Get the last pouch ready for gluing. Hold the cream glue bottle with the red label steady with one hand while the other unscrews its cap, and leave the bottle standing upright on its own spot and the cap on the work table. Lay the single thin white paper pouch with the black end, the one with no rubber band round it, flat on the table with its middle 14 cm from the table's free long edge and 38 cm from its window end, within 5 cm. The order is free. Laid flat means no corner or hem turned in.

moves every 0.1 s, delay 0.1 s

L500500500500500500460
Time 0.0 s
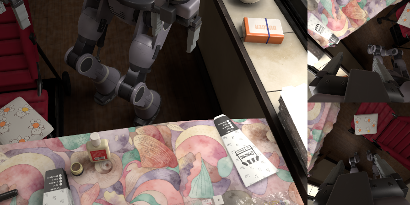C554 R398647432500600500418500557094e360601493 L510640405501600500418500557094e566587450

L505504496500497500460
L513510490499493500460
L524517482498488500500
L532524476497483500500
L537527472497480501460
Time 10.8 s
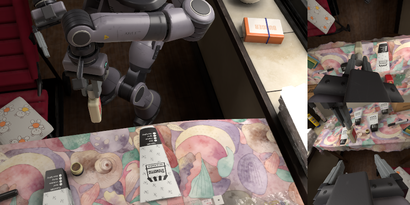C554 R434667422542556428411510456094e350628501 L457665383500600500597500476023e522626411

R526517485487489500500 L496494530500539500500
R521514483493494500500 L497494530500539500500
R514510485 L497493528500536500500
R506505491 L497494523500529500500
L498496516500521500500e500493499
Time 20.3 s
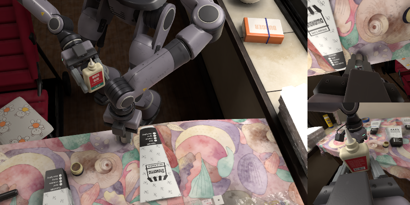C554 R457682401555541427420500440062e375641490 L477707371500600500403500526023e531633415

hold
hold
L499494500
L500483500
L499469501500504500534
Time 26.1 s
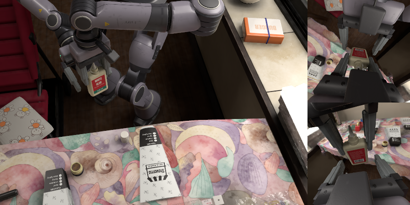C554 R454680405555541427420500440094e372641491 L457671399499600500580500560058e527623412

R481486525 L509500476500478500500
R481486525 L505501480500469500500
R483487523e475492514 L502502482500463500500
R487490518 L501502484501462500500
R491494512 L500503484501463500500
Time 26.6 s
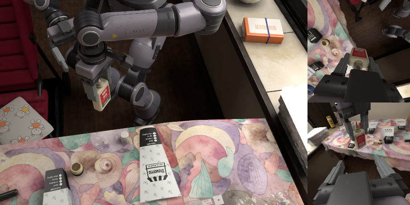C554 R445673417555541427420500440094e357639499 L461672387500600500538500592058e529623412

L500503483500462500500
L499503483500462500500e494499498
L499503484500463500500
R500500500 L499503483500462500500
L500503483500462500500
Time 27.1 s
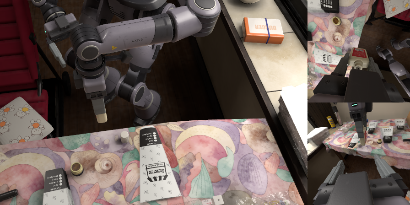C554 R443672420555541427420500440094e354638501 L460674378500600500469500595058e525623411

L500503483500462500500
L500503484500462500500
L500503484500462500500
L500504484500462500500e492498498
L499504485500462501500
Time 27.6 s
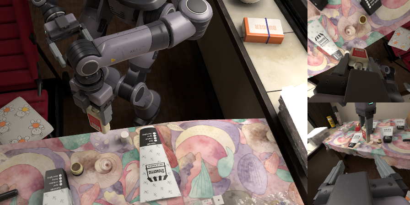C554 R443672420555541427420500440094e354638501 L461676369500600500414500550058e520625410

L499505485500463501500
L500507486500465500500
L500509488500468500500
L500514488500477500500
L499521485500489500500
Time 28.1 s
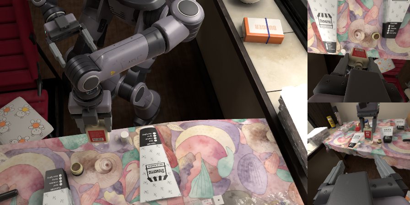C554 R443672420555541427420500440094e354638501 L461680362500600500401500488058e515626409

L499526486
L500527490
L500522493
L500515495
L500508498
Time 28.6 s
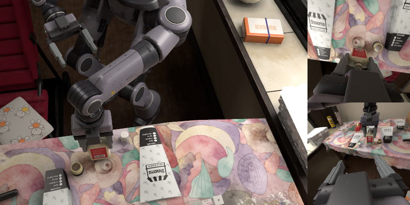C554 R443672419555541427420500440094e354638501 L460693356500600500401500483058e508631409

L501503499
hold
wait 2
L500503500500500500525
hold
hold
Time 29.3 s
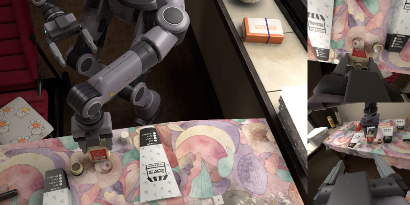C554 R443672420555541427420500440094e354638501 L460694356500600500401500483058e507631409

L501503500
hold
hold
L500493501
L500483501
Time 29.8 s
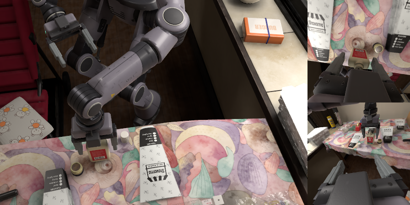C554 R443672420555541427420500440094e354638501 L460694356500600500401500483083e507632410

L501471502
L501463503
L502459506e512482499
L504460510e514482499
L506462517500500500500e519486501
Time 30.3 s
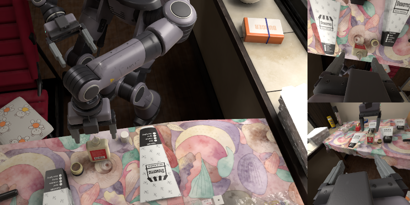C554 R443672419555541427420500440094e354638501 L461678357500600500401500483083e511625409

L508463525e524489503
L509469526e523491504
L508477521
L505487512
L501495505
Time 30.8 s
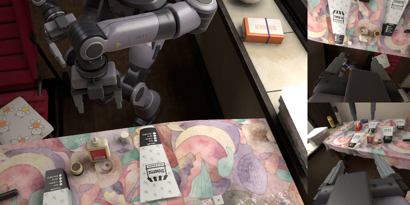C554 R443672420555541427420500440094e354638501 L465661369500600499401500483083e522620410

hold
hold
hold
hold
L500500500
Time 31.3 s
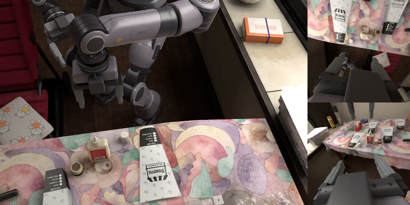C554 R443672420555541427420500440094e354638501 L465659370500600500401500483083e523619410

hold
hold
hold
hold
hold
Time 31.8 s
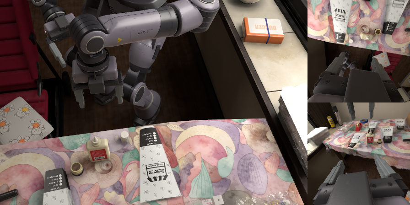C554 R443672420555541427420500440094e354638501 L465659370500600500401500483083e523619410

done
